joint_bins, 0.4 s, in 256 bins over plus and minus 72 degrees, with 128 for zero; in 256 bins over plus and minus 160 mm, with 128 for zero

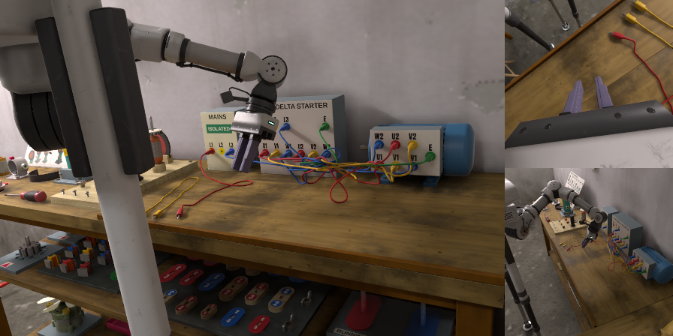R joints -22 111 105 107 55 94 -37, 578 -160 106, -38 33 -86, 64 76 0, 23. Torso joints 572. Base. Camera -287 -426 343, 93 26 -26, 24 -97 -11

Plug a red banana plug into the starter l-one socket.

93 124 128 140 127 115 104 54 128 128 128 128
